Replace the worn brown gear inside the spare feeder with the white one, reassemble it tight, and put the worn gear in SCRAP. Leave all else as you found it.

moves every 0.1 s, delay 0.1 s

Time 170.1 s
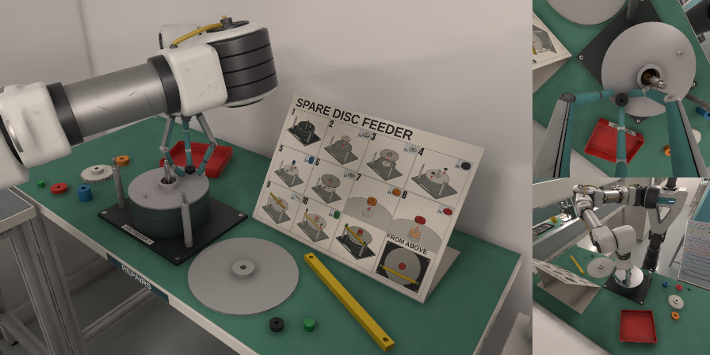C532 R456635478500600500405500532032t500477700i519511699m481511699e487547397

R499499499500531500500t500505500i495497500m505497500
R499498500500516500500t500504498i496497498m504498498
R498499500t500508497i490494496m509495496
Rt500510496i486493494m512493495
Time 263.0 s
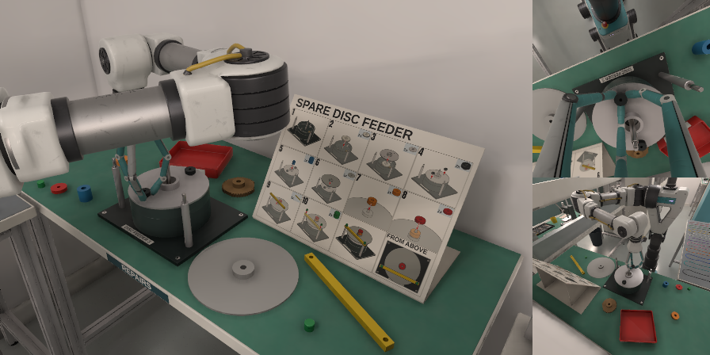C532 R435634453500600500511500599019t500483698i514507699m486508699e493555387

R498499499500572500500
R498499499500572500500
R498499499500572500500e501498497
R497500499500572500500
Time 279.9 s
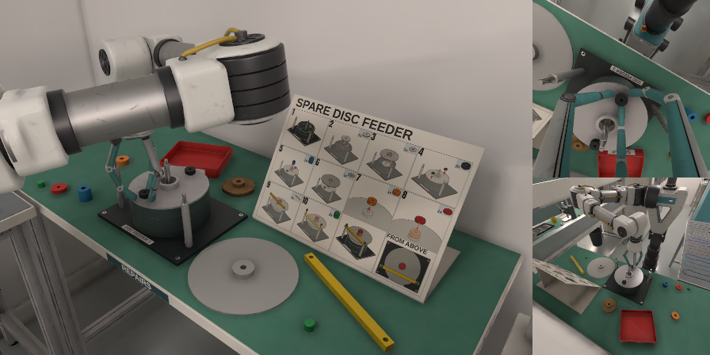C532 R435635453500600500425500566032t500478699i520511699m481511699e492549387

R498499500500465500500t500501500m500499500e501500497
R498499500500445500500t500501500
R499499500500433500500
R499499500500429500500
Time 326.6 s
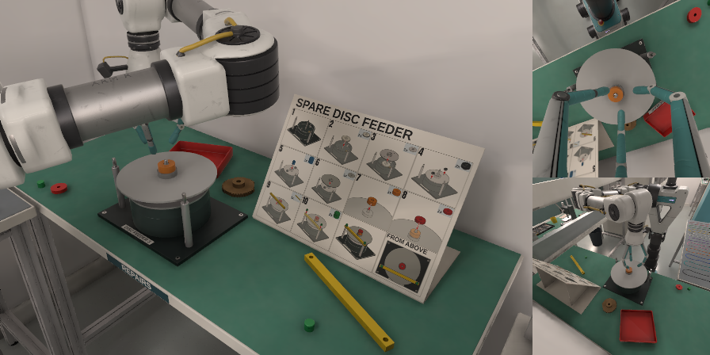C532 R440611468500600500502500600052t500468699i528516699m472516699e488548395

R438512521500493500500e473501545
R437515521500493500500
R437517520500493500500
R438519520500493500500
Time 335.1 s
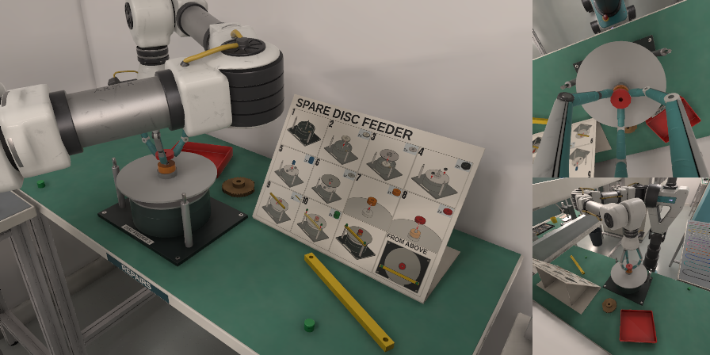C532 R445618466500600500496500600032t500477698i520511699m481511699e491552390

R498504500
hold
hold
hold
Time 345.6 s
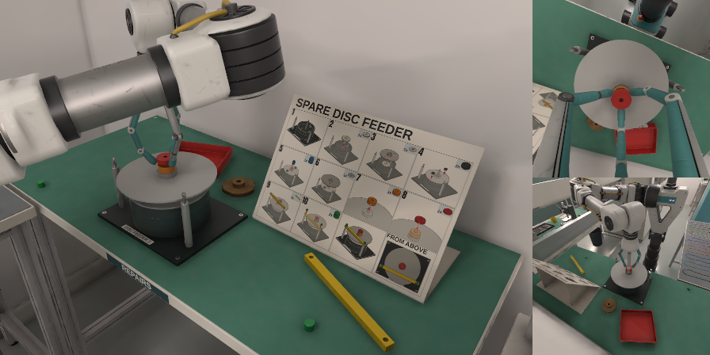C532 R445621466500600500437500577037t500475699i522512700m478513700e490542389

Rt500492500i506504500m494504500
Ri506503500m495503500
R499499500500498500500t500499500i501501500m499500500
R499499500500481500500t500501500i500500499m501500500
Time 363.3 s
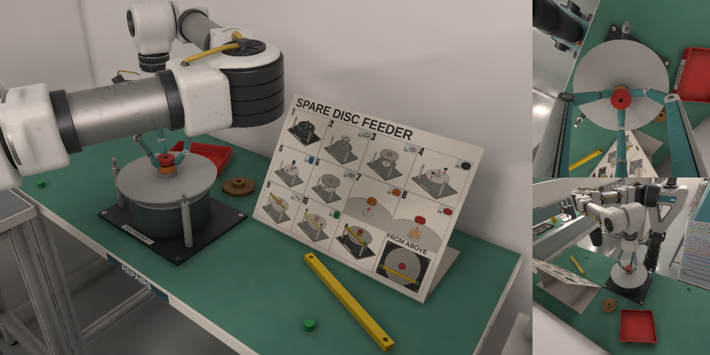C532 R445621466500600500567501574033t500477698i520512699m481512699e491552390

R498498499500563500500i479487492m518486493
R498498500500567499500
R498498500500568499500t500516495i477487491m519485492e500494499
R497498500500568500500t500515496i478488492m517486493
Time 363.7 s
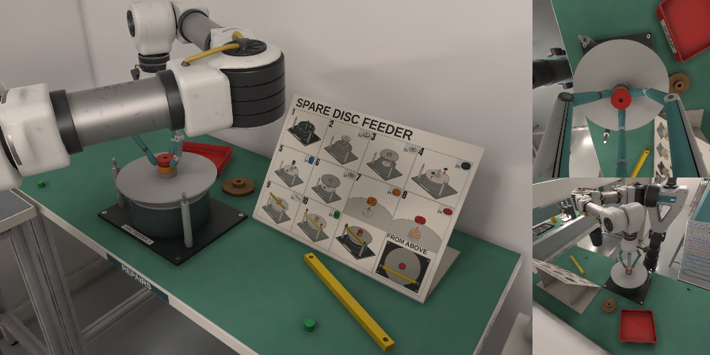C532 R446621466500600500599500514032t500477698i520511699m482512699e491552390

R498498500500569500500
R498498500500569500500i479487492m518486493
R498498500500569500500t500518494i476485490m521484491
R498498500500568500500t500515495i480487492m518486492
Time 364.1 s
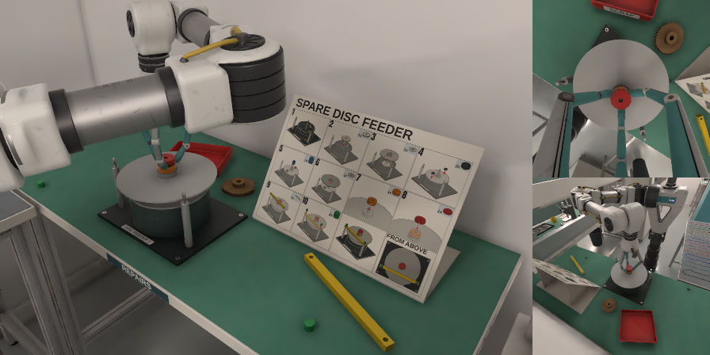C532 R445621466500600500585500447032t500477699i519512699m481511699e491550390

R498498500500568500500t500516495i478486491m519485492e501494497
R498498500500569499500t500515496i480487492m518486493
R498498501500569499500
R498498501500569499500t500516495i478486491m519485492
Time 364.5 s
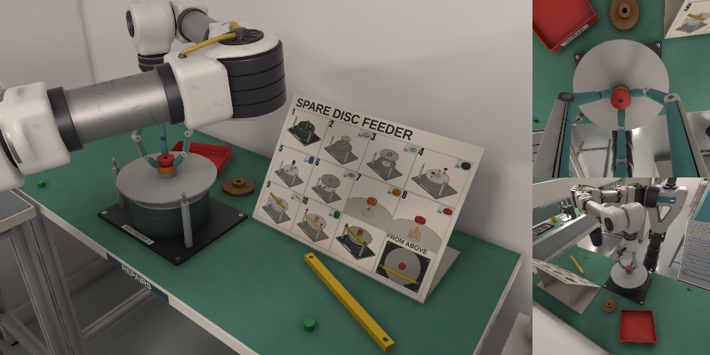C532 R445621465500600500513500401032t500477698i519511699m481511699e491549390

R499498501500569500500t500519494i475484489m522483490
R499498500500569500500t500521493i472482488m525481488
R499498500500569500500t500523493i470483487m526479488
R499498500500569500500i469483487m524478488e500493497
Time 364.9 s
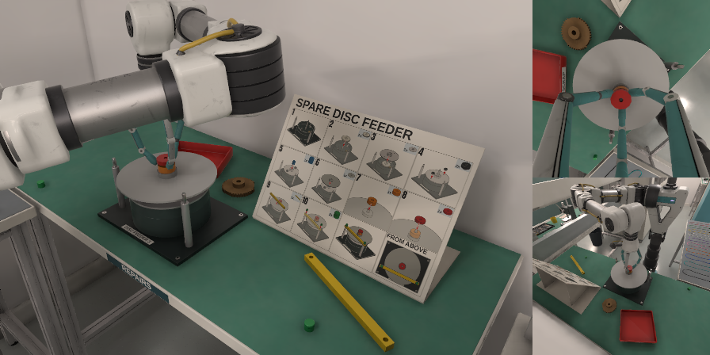C532 R445621466500600500438500421032t500477698i520510699m482512699e491548390

R499498500500569499500i468486487m523476488
R500498499500564499500t500522493i465490487m518472489
R500498498500554500500i462495487m513467489
R499497500500539500500t501524492i465502489m511462488
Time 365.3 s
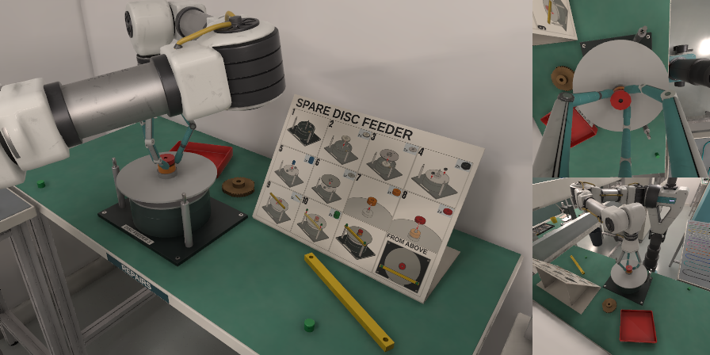C532 R445622465500600500403500477031t500477698i521500698m490520698e490545390

R499497503500522500500t501522493i469508491m510459488
Rt501519494i473513493m508459489
Rt501516495i474515493m504461491
Rt501514496i476514494m501464493
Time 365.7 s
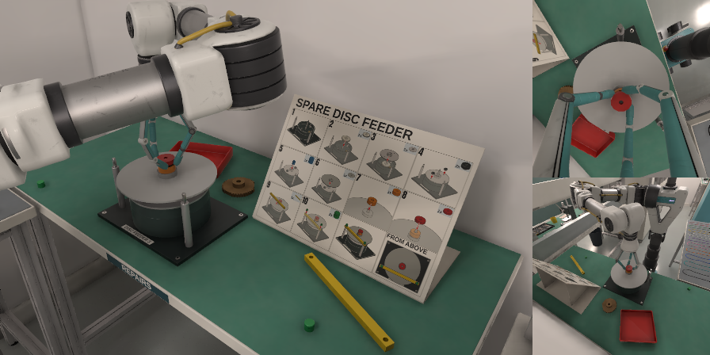C532 R446622465500600500400500510030t500479698i518498697m495524697e490545389

Rt501512497i478514495m500466495
Rt501509498i485504497m503478497
Rt500503499i494503499m501493499
R498496502t500500499i500501500m500501500
R498495502t500500499i500502500m498501500
R498493501t500501500i498501500m499499500
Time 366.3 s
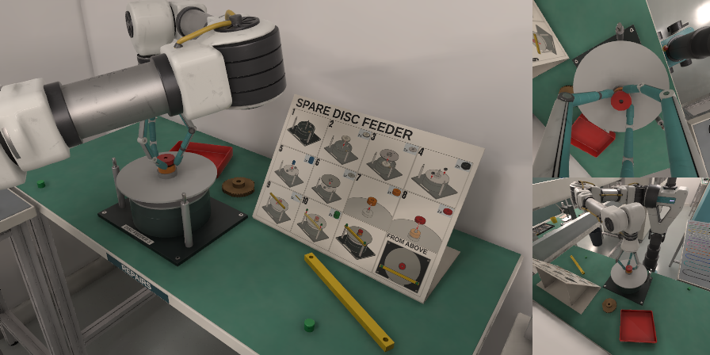C532 R445621465500600500401500510034t500477698i521498698m495525697e490545390

R498485500t500501500i498501500m498499500
R500476499500497500500t500499500i498502499m498500500
R507468494500482500500
R517468487500466500500i501504500m494499500
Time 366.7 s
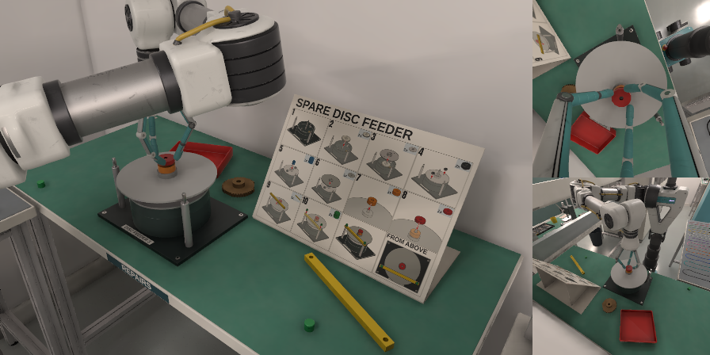C532 R445617466500600500401500510035t500476698i522499698m493525697e490543389

R530480477500454500500t500499501i502508501m491494501
R541496470500449500500i502509502m490491502e515508454
R549511465500447500500i501508501m492492501e515513448
R552519462500446500500t500500501i500505501m495495501
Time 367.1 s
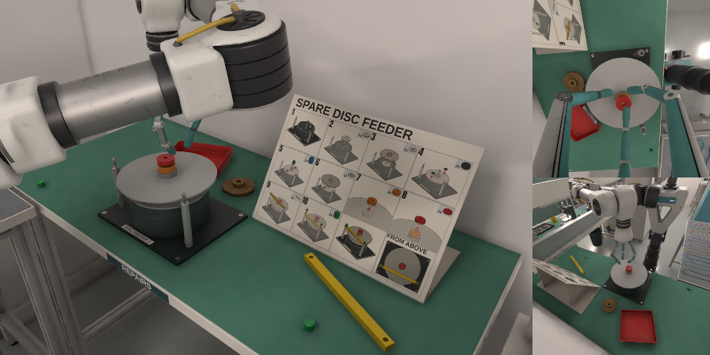C532 R454610460500600500406500466037t500475699i523507698m483519698e493543380

R553524461500446499500
R553525462500446499500
R553525462500446499500i500501500m499499500
R553525462499446499500
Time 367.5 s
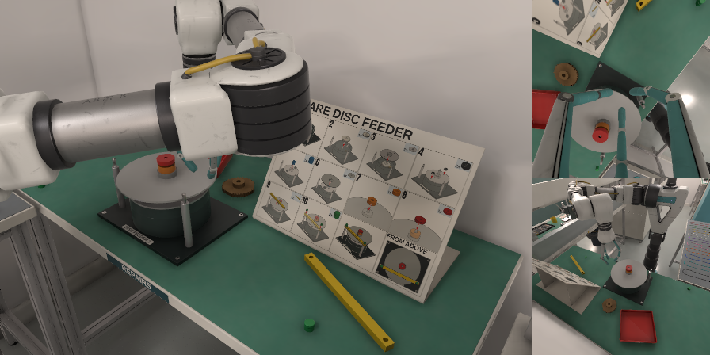C532 R472618447500600501443500418039t500475700i523512699m478514699e497549361

R554525461500446499500
R554525461500446499500
R554525461500446500500
R553524462500446499500e495509462
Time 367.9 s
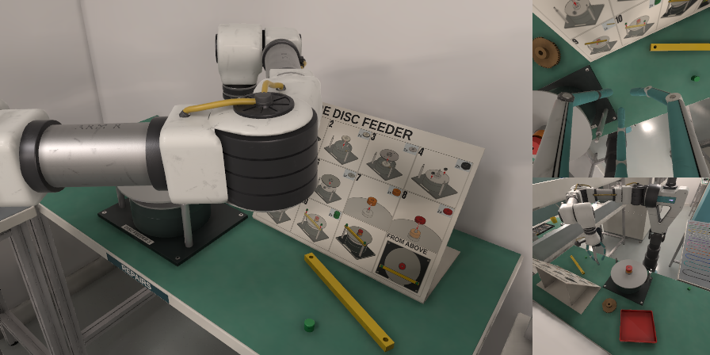C532 R490627434500600500502500400039t500475700i523513699m478513699e497555345

R554525462500447499500e494507466
R554524462500447499500
R553524461500446500500
R553524462500446500500
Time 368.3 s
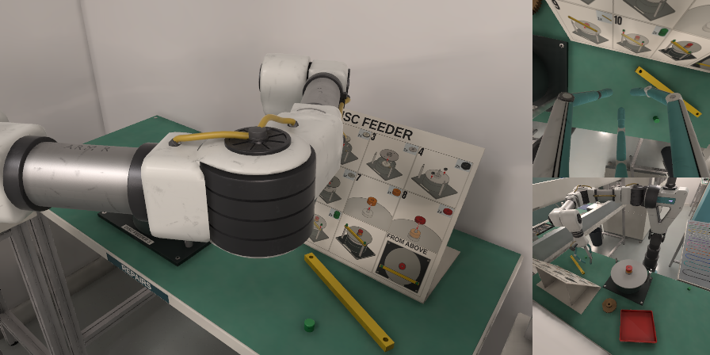C532 R509635421500600500559500419039t500475700i523513699m478513699e495557333

R551524463500446499500
R548522466500446499500
R540518470500446499500
R533515476500446499500e498502494
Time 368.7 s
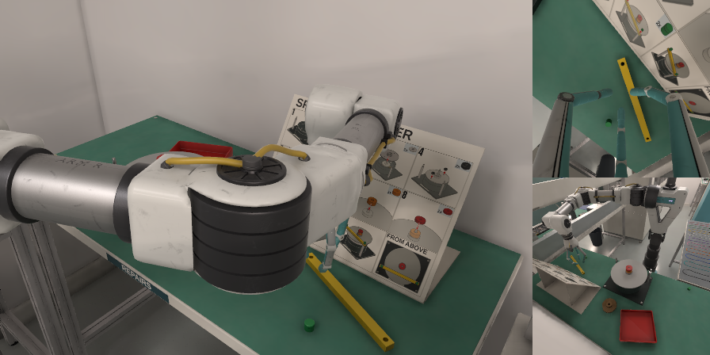C532 R526644408499600500595501468039t500475700i523513699m478513699e493561326

R524510483501446499500
R516506488500449499500
R508503493500463500500
hold
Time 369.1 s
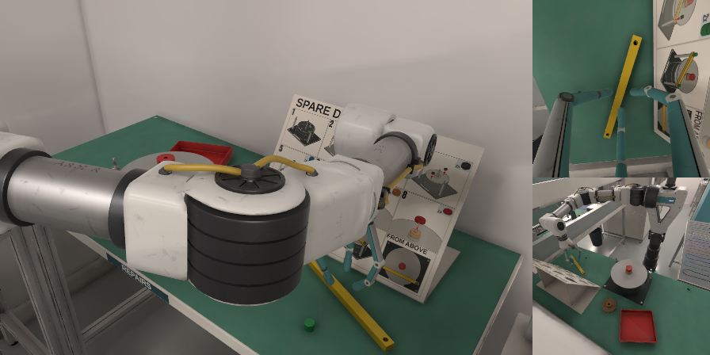C532 R536648402500600500596500529039t500475700i523513699m478513699e493561324

hold
hold
hold
hold
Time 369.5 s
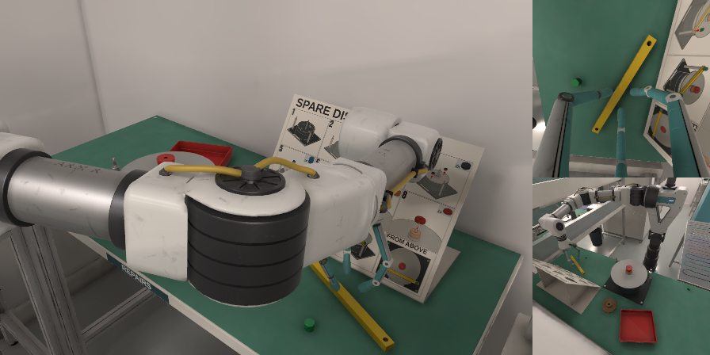C532 R537649401499600500589501545039t500475700i523513699m478513699e493561325

R498504500
R498511500
R498516499500499500500
R499517500
R499514500
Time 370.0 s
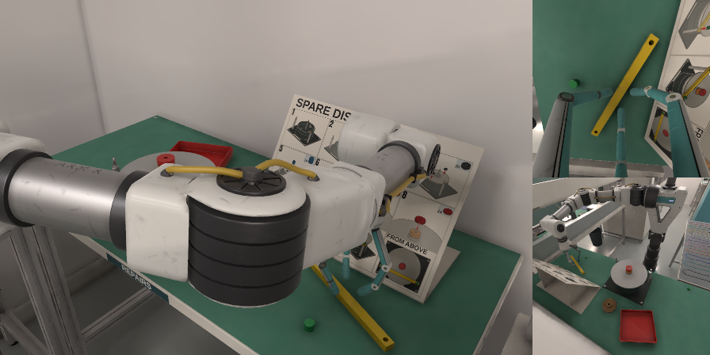C532 R537652401499600500589501545039t500475700i523513699m478513699e493562325

R498510500t500503500i498499500m502499500
R498506500t500505500i493496500m507496500
R498504500t500505500i496498500m504498500
Rt500505500i496498500m504498500
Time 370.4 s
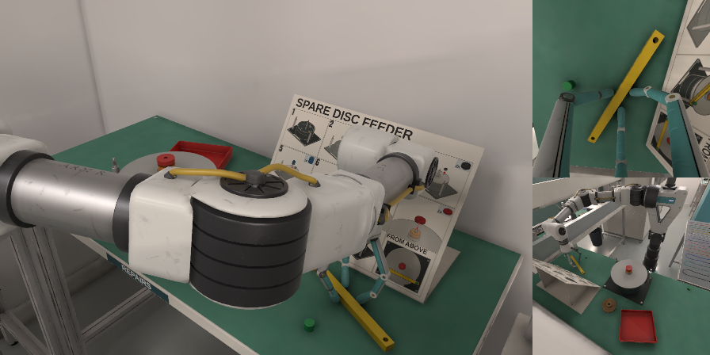C532 R537657401499600500589501546034t500477700i520512699m480512699e493563326

Rt500502500m501499500
Rt500504499i494497499m505497499
hold
Rt500505499i495496499m505497499
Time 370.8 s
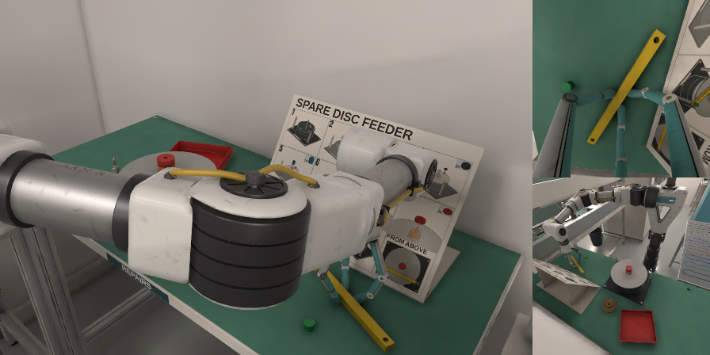C532 R537657401499600500589501546026t500481700i516510699m484510699e493564326

Rt500505499
R499497500500499499500m503497499
R498493500500497499500m502497499
R495485502500496499500
R489477505500495500500
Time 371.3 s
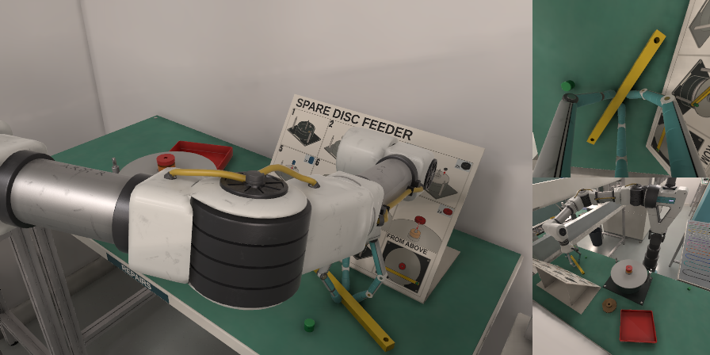C532 R537657401500600500588500547022t500481700i514509699m487509699e493564326

R479470511500494500500
R466466518500494500500
R454464524500494500500i498496499m501496500
R448463527500495500500
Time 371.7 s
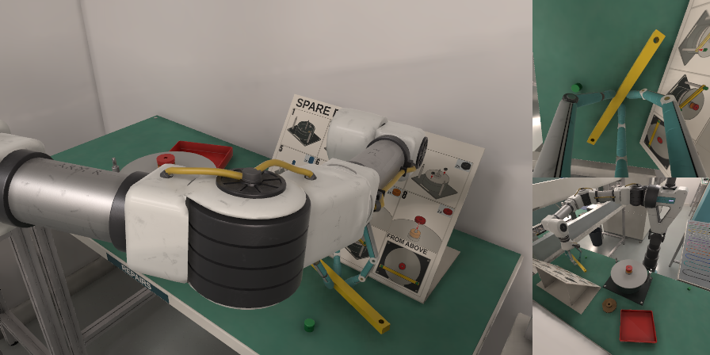C532 R532649404500600500585500553021t500481700i514509699m487509699e493562324

R445463528500495500500e503491510
R444463529500495501500e504488513
R444463529500494501500
R444464529500494501500
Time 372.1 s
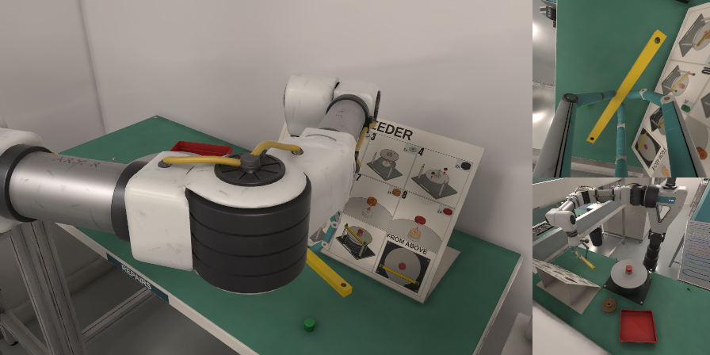C532 R515637413500600500582499558022t500481700i514509699m486508700e493559327

R444464529500494500500
R443465529500495500500i499496499m501497499
R442467530499495500500
R442468530499495501500
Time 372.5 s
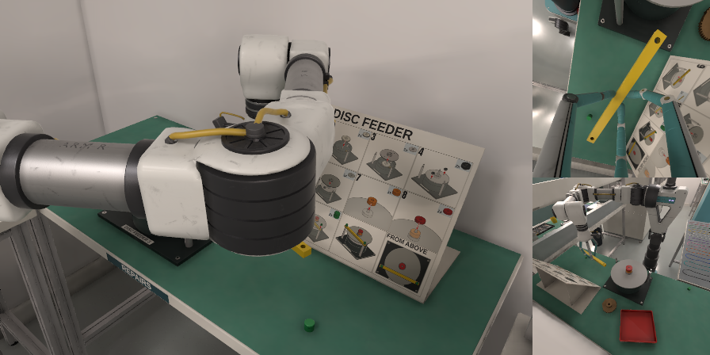C532 R499627422500600500578500563022t500481700i514509699m486508700e495555335

R442471531500494501500
R441473531500494501500e502485541
R439478531500494500500e501486544
R438483532500495500500e499486547
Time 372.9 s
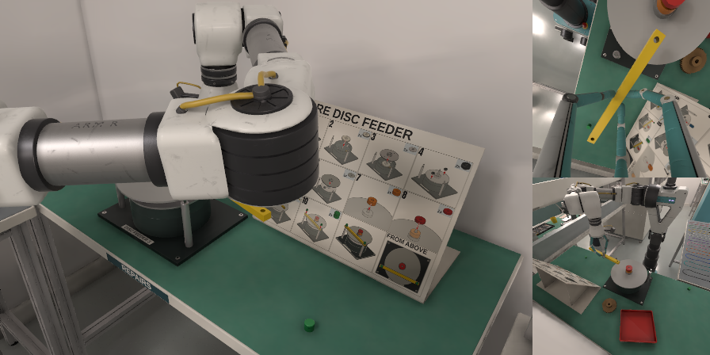C532 R477616434500600500573500568022t500481700i514509699m486508699e497551348

R437487532500495500500e496489552
R437490533500494501500e494489552
R438493532500494501500
R441498530500494501500
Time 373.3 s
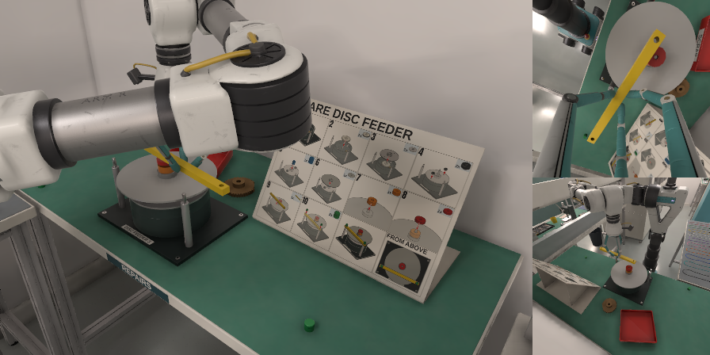C532 R457611445500600500569500572022t500481700i514509699m486508699e496546367

R450507525500495500500
R462517518501495500500
R476521511501495500500
R488520505
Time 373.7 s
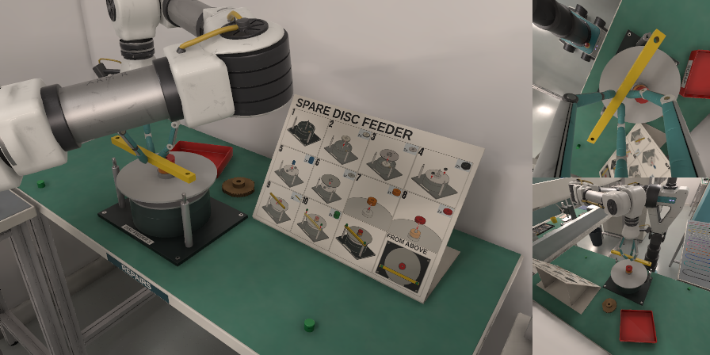C532 R442612454500600499565501576022t500481700i514509699m486508699e492545384

R494515502
R498510500
hold
hold
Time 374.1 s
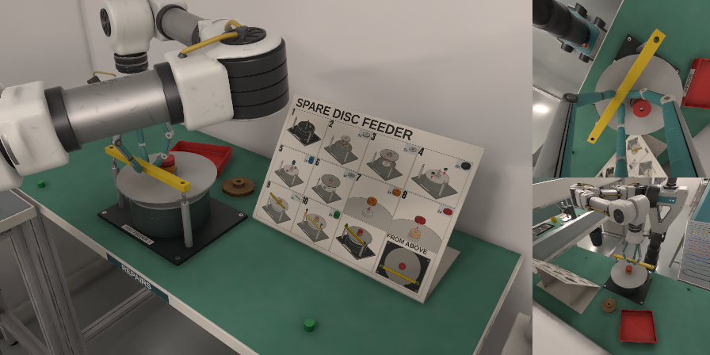C532 R437619456500600500562500579022t500481700i514509699m486508699e492548386

hold
hold
R499499500502501502500
R500498499503501504500
R500499499
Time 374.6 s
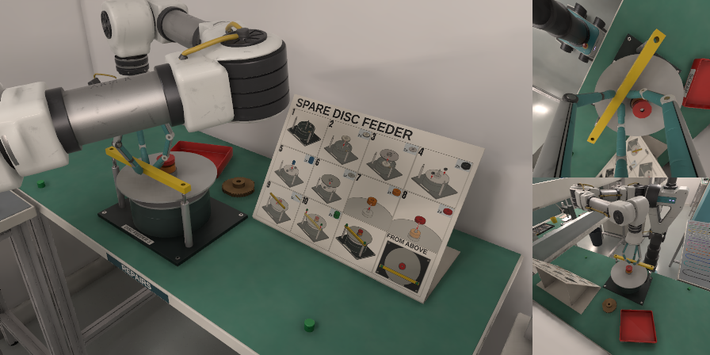C532 R437620456499600501562500578022t500481700i514509699m486508699e492548386

R499501499
R498503500
R498503500
R498502500
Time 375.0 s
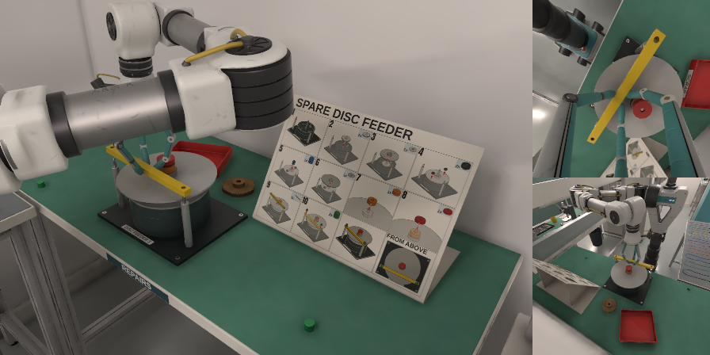C532 R438620456496600503563500578022t500481700i514509699m486508699e493550383

R498501500
hold
hold
hold
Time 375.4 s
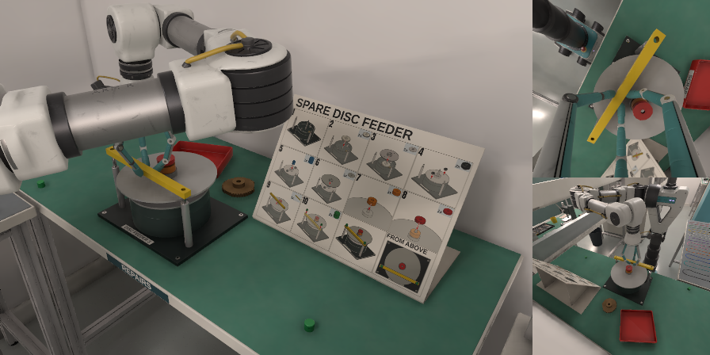C532 R437621456496600503563500578022t500481700i514509699m486508699e493550383

R498501500
R498502500499500498500
R498503500498500497500
R498503501497500497500
R497502501498500497500
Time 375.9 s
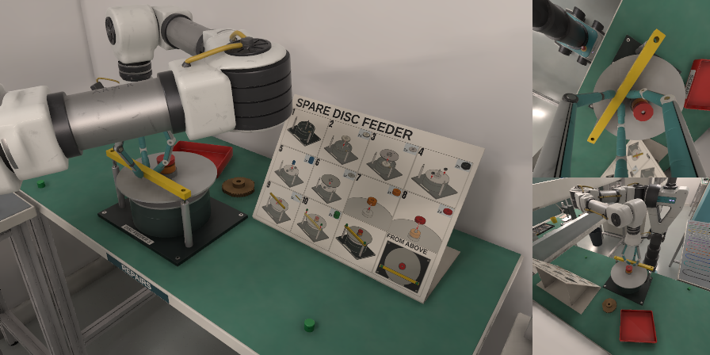C532 R437622456498600502563500578022t500481700i514509699m486508699e493550385

R498502501498500498500
R498500500
hold
hold
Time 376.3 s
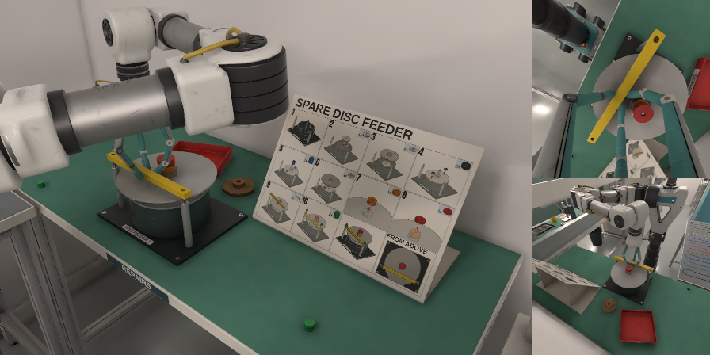C532 R437623456500600499563500578022t500481700i514509699m486508699e492550387

R498502500
R498505500
R499507500
R499507499
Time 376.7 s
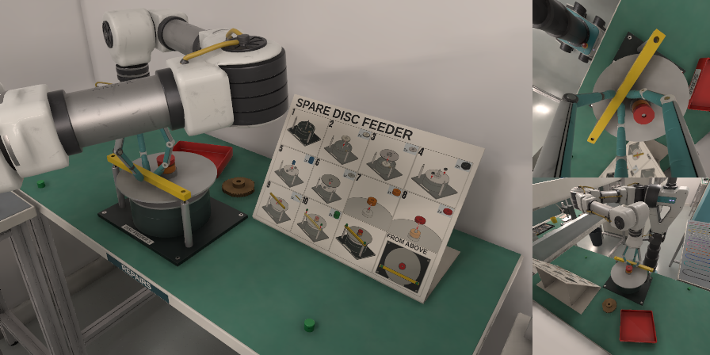C532 R437624456500600499563501578022t500481700i514509699m486508699e492550387

R499506499
R498506499t500504499i499497499e501499497
R498504500t500501500i500499500m500499500e500500499
R498503500t500499500i501500500m499500500
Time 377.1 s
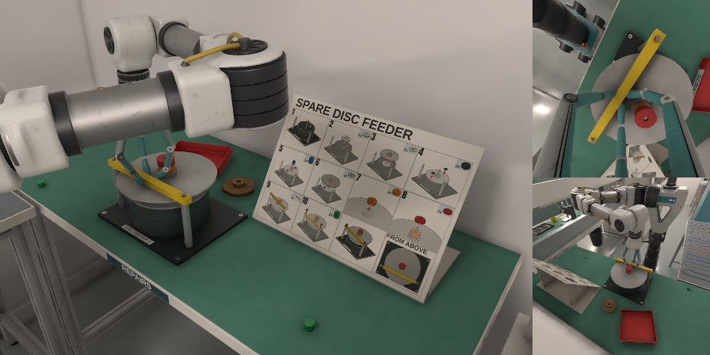C532 R437627456500600499563501578022t500481700i514509699m486508699e492551387

Rt500499500i501501500m499501500
Rt500498500i502501500m498501500
Rt500497500i503501500m497501500
Rt500495500i506503500m494503500
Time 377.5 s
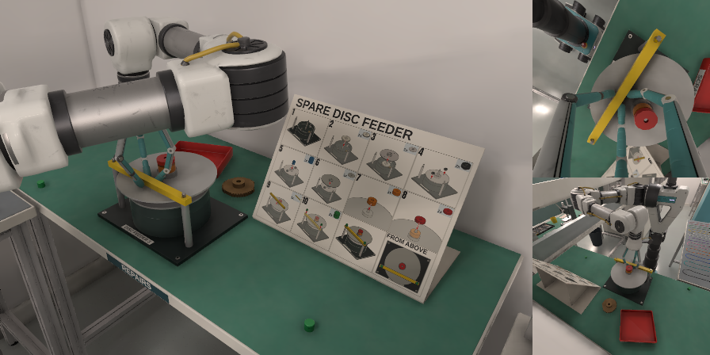C532 R437627456500600499563501578026t500479700i516510699m485510699e492551387

Ri506503500m494503500
hold
Rm497501500
R499492500
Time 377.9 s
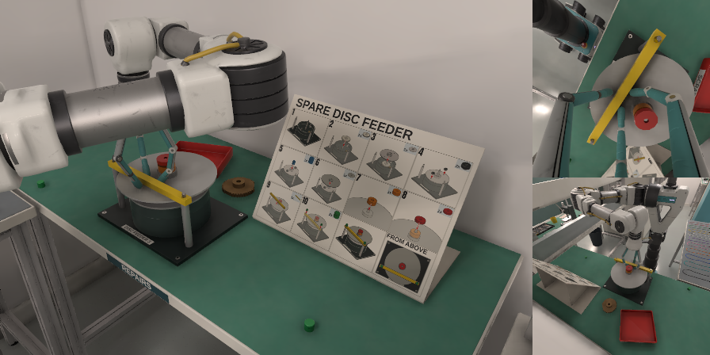C532 R437628456500600499563501578038t500474700i522513699m479513699e492551387

R499483500501500500500t500502499m500499500
R499470500i500499500
R497460500t500505499i495497499m506497499
R491456504t500502500i498499500m502499500
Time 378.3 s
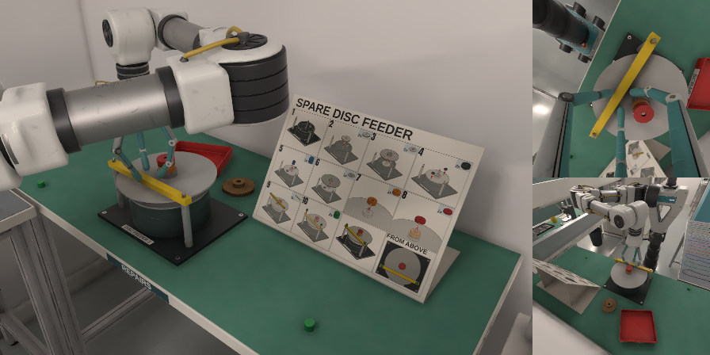C532 R437622456500600500563500578037t500476699i522513699m478512699e492550387

R481460509i498499500m503499500
R468474516t500503499i496498499m504498499e487483526
R456490522t500501500i498499500m502499500
R448505526t500499501i500500501m499501501
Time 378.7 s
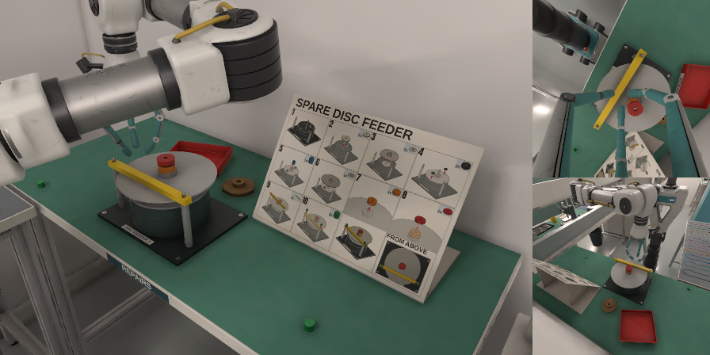C532 R431610460500600500562500578027t500480699i517510698m483510699e489543391

R443514528t500498501i502501501
R441520529m498501500
R441522529
R442524529e464509547
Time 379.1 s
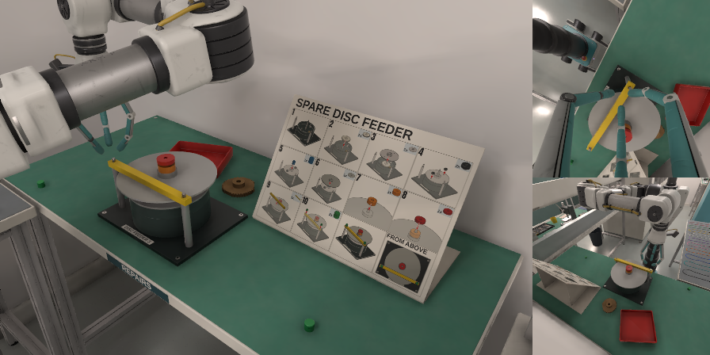C532 R413615469500600499563500578031t500478700i519511699m481511700e480543409

R443527528
R444530527
R444531527
R445531527
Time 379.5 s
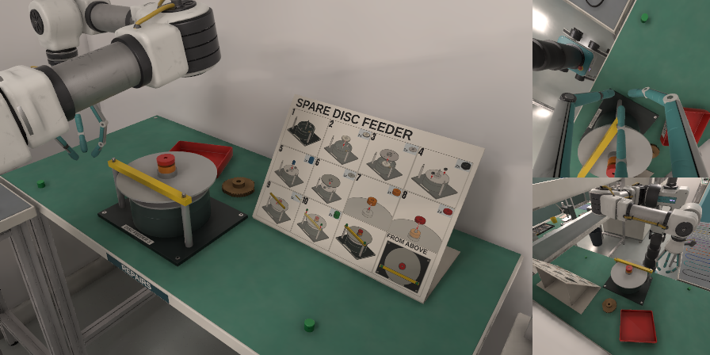C532 R394624479500600499563500578031t500478700i519511699m481511699e467546425

R444531527
R445531527
R444531527
R447530526
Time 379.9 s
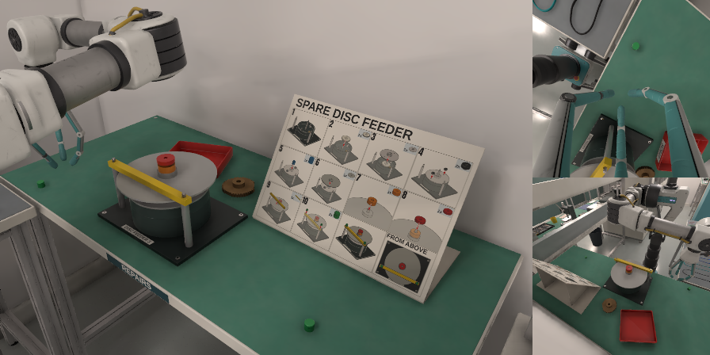C532 R376635489500600499563501578031t500478700i519511699m481511699e451553438

R450528524
R456524521
R463521518
R472516514
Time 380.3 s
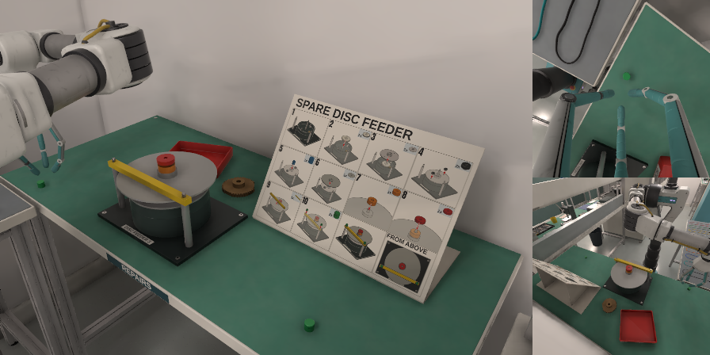C532 R360644497500600499563501578031t500478700i519511699m481511699e434559446

R480511509
R488506505
hold
hold
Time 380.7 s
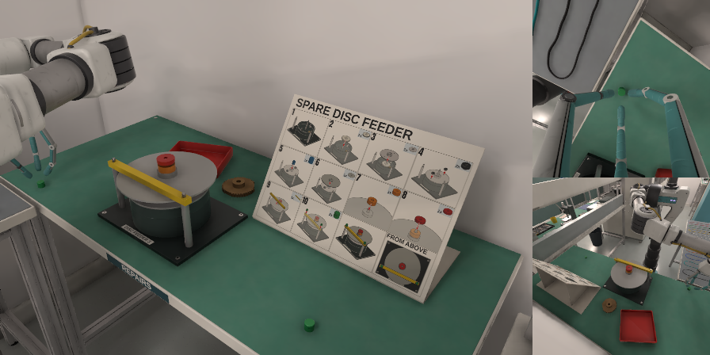C532 R354648500500600500563500578031t500478700i519511699m481511699e426562449

hold
R499499499
hold
hold
R500499499
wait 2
R500505499
R500511499
R500517498
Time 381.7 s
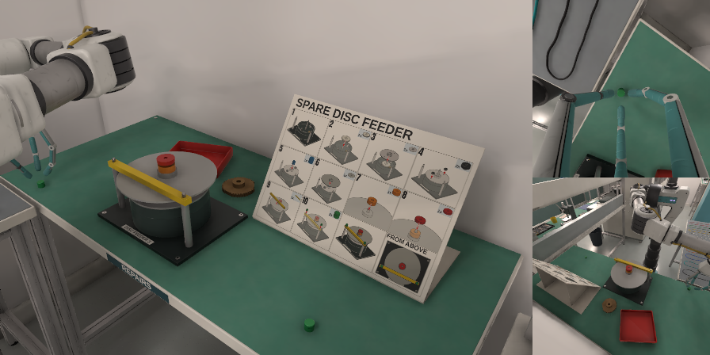C532 R354649500500600500563500578031t500478700i519511699m481511699e426563449

R500518498
R500515499
R500511499t500503500i498499500m502499500
R499507499t500508500i493496500m507496500
